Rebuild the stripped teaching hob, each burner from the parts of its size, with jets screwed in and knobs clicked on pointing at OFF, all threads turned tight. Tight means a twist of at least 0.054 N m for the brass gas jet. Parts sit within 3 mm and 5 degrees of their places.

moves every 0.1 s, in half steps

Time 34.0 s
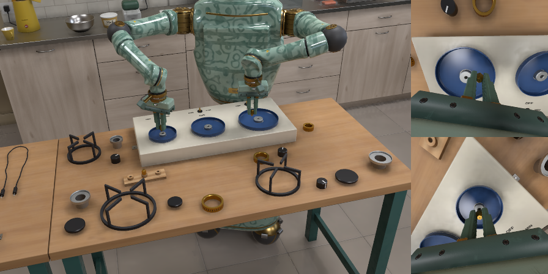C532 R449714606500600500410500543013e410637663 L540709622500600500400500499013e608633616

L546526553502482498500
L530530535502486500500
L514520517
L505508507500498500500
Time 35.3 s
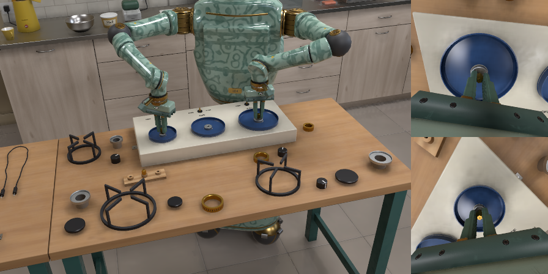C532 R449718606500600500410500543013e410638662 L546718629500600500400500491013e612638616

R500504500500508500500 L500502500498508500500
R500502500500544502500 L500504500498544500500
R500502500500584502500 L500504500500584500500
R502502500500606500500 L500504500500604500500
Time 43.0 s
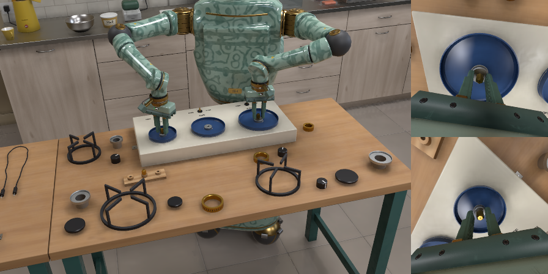C532 R450718606500600500411499546024e411639662 L546719629500600500401500490024e612637616

R500500502500500500476 L500500500500500500476
hold
hold
R500498500
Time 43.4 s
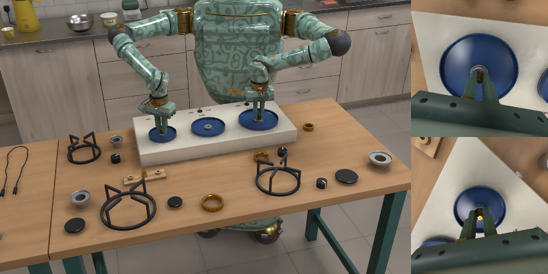C532 R449719607500600500411499546013e411639662 L546719629500600500401500490013e612638616

hold
hold
R502498500500510500500 L502498502500512500500
R502498500500548500500 L502498502500552500500e504512502
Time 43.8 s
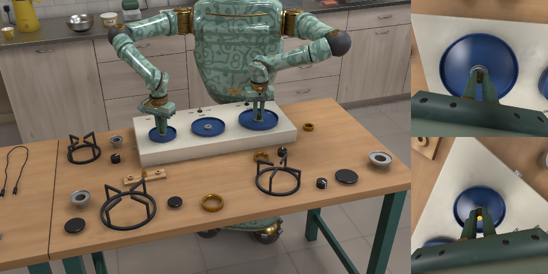C532 R449719607500600501415499553013e411639662 L546719629500600500400500498013e612638616

R502498500498586500500 L502498502500590500500
R502498500498604500500 L502498500500608500500
R502498500498606500500 L502498500500612500500
R502498500498606502500 L504498500500612500500
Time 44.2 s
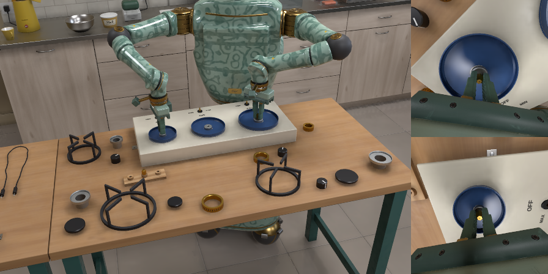C532 R449719607500600500474500597013e410642663 L546719629500600500428500570013e614641617

R502498498500604502500 L504498500498612500500
R504498498500604502500 L504498500498612500500
R504498498498606502500 L506498499500612500500
R504498498498606502500 L506498497500612500500e509522505
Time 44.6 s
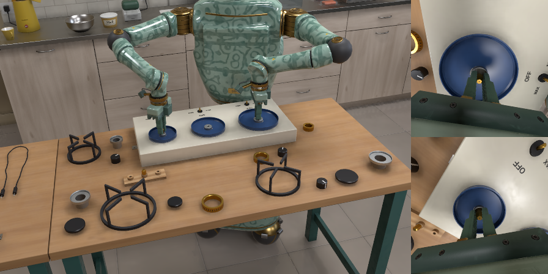C532 R449719607500600501550500587013e409645663 L545719630500600500503500600013e615645617

R504498496498604500500 L506498497498610500500
R504498496498604500500 L506498497498610500500
R504498496498606500500 L506498495498614498500
R502498496498604500500 L506498495498612500500
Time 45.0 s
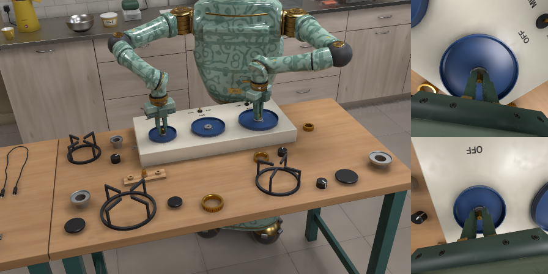C532 R449719607500600501596500527013e409648664 L546719630500600501575500566013e616649618

R501498494498606502500 L506498495498612500500
R501498494498604502500 L505498493498610500500
R501498494498606502500 L505498493498612500500
R501498494498606502500 L503498494496612500500
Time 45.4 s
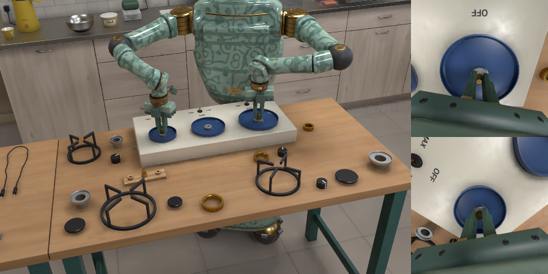C532 R450719607500600501587500451013e409652665 L546719630500600501600500490013e617652618

R501498494498606502500e502510500 L503498494496614500500
R501498494498606502500 L501498494498612500500
R499498494498604502500 L501498494498610500500
R499498494498606502500 L501498494498612502500
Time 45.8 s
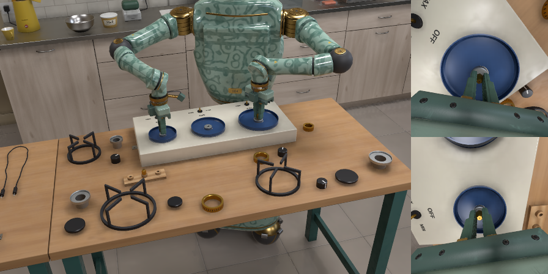C532 R450719607501600501527500404013e409655666 L546719630500600501560500420013e617656619

R499498494498606502500 L501498494498612502500
R500498496498604502500 L499498494498612502500e505526507
R500498496500594502500 L500498496498602502500
R500498496500558502500 L500498496498560502500
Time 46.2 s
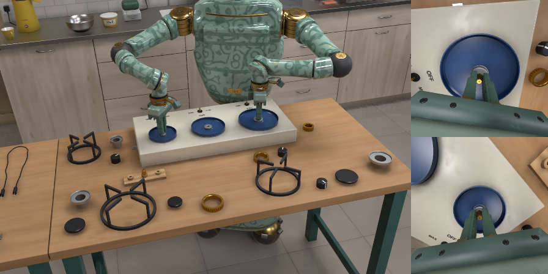C532 R450719607500600501458501409013e409660666 L546719630500600500489500401013e618660620

L500498496498520502500
hold
hold
R500498498500540500500 L500498496500544500500
